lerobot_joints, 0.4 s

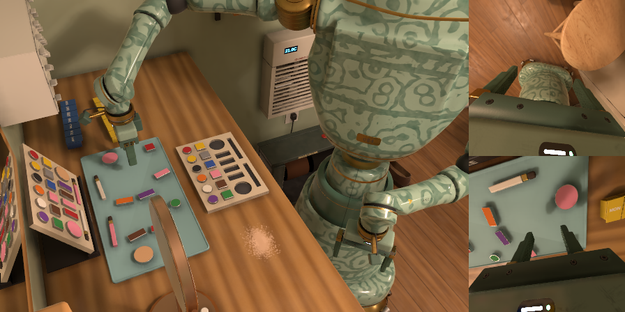R joints 61 88 -78 88 112 -78 68, 367 -578 858, 0 0 -100, -71 -71 0, 53. L joints 17 8 -45 94 51 -117 85, 346 59 687, 0 0 -100, 0 -100 0, 110. Torso joints 323. Base. Camera 1029 -32 1651, -67 -25 -70, -36 93 1
{"right_j1.pos": 61.3, "right_j2.pos": 87.8, "right_j3.pos": -77.6, "right_j4.pos": 88.4, "right_j5.pos": 111.6, "right_j6.pos": -78.3, "right_j7.pos": 67.5, "right_grip.pos": 49, "left_j1.pos": 17.1, "left_j2.pos": 7.6, "left_j3.pos": -45.5, "left_j4.pos": 93.7, "left_j5.pos": 51.3, "left_j6.pos": -116.8, "left_j7.pos": 84.9, "left_grip.pos": 100, "t1.pos": 323.2, "forward.pos": 0.0, "left.pos": 0.0, "turn_left.pos": 0.0}

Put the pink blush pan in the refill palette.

{"right_j1.pos": 59.3, "right_j2.pos": 84.1, "right_j3.pos": -77.0, "right_j4.pos": 71.4, "right_j5.pos": 116.1, "right_j6.pos": -76.8, "right_j7.pos": 52.4, "right_grip.pos": 49, "left_j1.pos": 17.1, "left_j2.pos": 7.6, "left_j3.pos": -45.4, "left_j4.pos": 93.7, "left_j5.pos": 51.3, "left_j6.pos": -116.8, "left_j7.pos": 84.9, "left_grip.pos": 100, "t1.pos": 323.2, "forward.pos": 0.0, "left.pos": 0.0, "turn_left.pos": 0.0}
